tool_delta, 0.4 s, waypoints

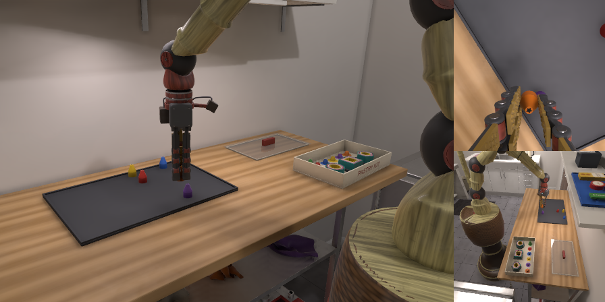R -111 354 850, -1 100 0, -23 0 97, 22. Base. Camera 446, 1 33 94, 100 -2 0

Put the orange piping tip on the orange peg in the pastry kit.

R367551477501500507490 B500500500
